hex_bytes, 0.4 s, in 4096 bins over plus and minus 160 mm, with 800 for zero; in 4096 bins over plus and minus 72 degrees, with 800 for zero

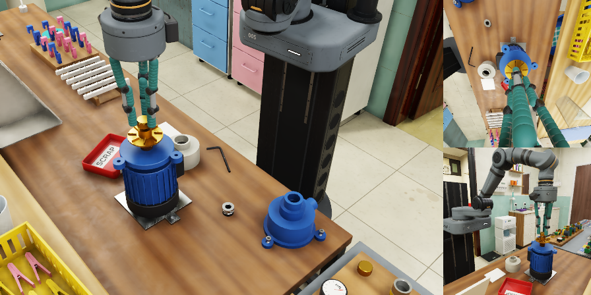R -139 508 696, -1 100 -1, -10 -1 -99, 24. Base. Camera 732, 1 64 77, 100 -1 0

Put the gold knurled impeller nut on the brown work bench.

7F98047F08028027F8DA7800800800
